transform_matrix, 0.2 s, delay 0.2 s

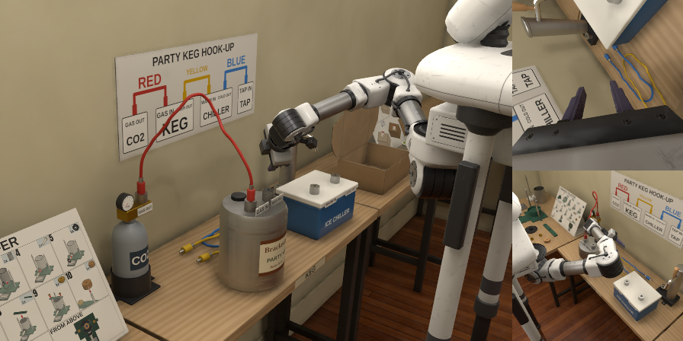R 721 0 262, 59 -45 -67, -59 33 -74, 44. Base. Camera -234 1215 828, 59 -72 -36, -76 -65 4
matrix: -0.549 -0.593 0.589 0.721 -0.832 0.325 -0.449 0.000 0.075 -0.737 -0.672 0.262; gripper: 0.044
base: 0.000 0.000 0.000

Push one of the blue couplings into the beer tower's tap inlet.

matrix: -0.830 -0.178 0.529 0.765 -0.515 0.610 -0.603 -0.031 -0.215 -0.773 -0.597 0.237
